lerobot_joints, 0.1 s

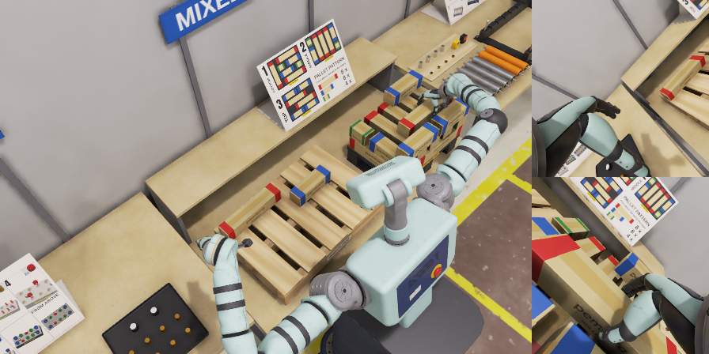R joints 92 112 -113 68 163 -49 -37, 422 -688 277, 0 2 -100, 100 -3 0, 57, tips 12 5 105, 17 74 105, 4 74 105. L joints 136 122 -90 122 130 -100 60, 397 397 496, 0 0 -100, -100 0 0, 81, tips 13 10 103, 18 -89 104, 3 -90 105. Torso joints 180. Base. Camera -233 618 1674, 50 -35 -80, -67 -74 -9
{"right_j1.pos": 92.3, "right_j2.pos": 112.3, "right_j3.pos": -112.8, "right_j4.pos": 67.7, "right_j5.pos": 163.0, "right_j6.pos": -49.1, "right_j7.pos": -37.1, "right_grip.pos": 70, "right_thumb_x.pos": 12.5, "right_thumb_y.pos": 5.1, "right_thumb_z.pos": 104.5, "right_index_x.pos": 16.5, "right_index_y.pos": 74.2, "right_index_z.pos": 105.2, "right_middle_x.pos": 3.8, "right_middle_y.pos": 74.4, "right_middle_z.pos": 105.4, "left_j1.pos": 136.5, "left_j2.pos": 121.7, "left_j3.pos": -90.0, "left_j4.pos": 121.8, "left_j5.pos": 130.5, "left_j6.pos": -100.3, "left_j7.pos": 60.4, "left_grip.pos": 100, "left_thumb_x.pos": 12.7, "left_thumb_y.pos": 10.3, "left_thumb_z.pos": 103.3, "left_index_x.pos": 17.8, "left_index_y.pos": -89.1, "left_index_z.pos": 104.3, "left_middle_x.pos": 3.4, "left_middle_y.pos": -89.5, "left_middle_z.pos": 105.2, "t1.pos": 180.2, "forward.pos": 0.0, "left.pos": 0.0, "turn_left.pos": 0.0}

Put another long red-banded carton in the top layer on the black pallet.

{"right_j1.pos": 92.7, "right_j2.pos": 112.7, "right_j3.pos": -111.7, "right_j4.pos": 67.5, "right_j5.pos": 161.7, "right_j6.pos": -50.5, "right_j7.pos": -35.4, "right_grip.pos": 79, "right_thumb_x.pos": 12.5, "right_thumb_y.pos": 0.1, "right_thumb_z.pos": 103.6, "right_index_x.pos": 16.5, "right_index_y.pos": 80.2, "right_index_z.pos": 105.2, "right_middle_x.pos": 3.8, "right_middle_y.pos": 80.4, "right_middle_z.pos": 105.4, "left_j1.pos": 136.5, "left_j2.pos": 121.7, "left_j3.pos": -90.0, "left_j4.pos": 121.8, "left_j5.pos": 130.5, "left_j6.pos": -100.3, "left_j7.pos": 60.4, "left_grip.pos": 100, "left_thumb_x.pos": 12.7, "left_thumb_y.pos": 10.3, "left_thumb_z.pos": 103.3, "left_index_x.pos": 17.8, "left_index_y.pos": -89.1, "left_index_z.pos": 104.3, "left_middle_x.pos": 3.4, "left_middle_y.pos": -89.5, "left_middle_z.pos": 105.2, "t1.pos": 180.3, "forward.pos": 0.0, "left.pos": 0.0, "turn_left.pos": 0.0}
